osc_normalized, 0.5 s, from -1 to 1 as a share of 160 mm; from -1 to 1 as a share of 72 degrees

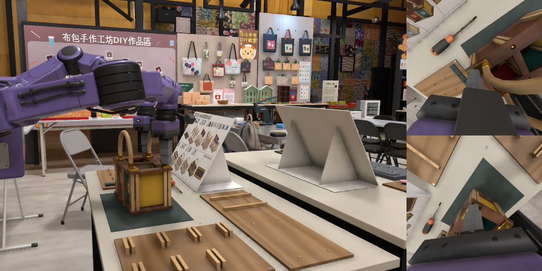R 511 -133 148, 0 0 -100, -75 -66 0, 0. L 514 67 148, 0 0 -100, -75 -66 0, 0. Base. Camera 143 -1082 363, 46 88 -14, 89 -46 0

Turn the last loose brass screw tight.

[-0.001, 0.000, -0.050, 0.004, 0.005, -0.567, 1.00, 0.000, 0.001, -0.047, 0.002, -0.003, -0.564, 1.00, 0.000, 0.000, 0.000]
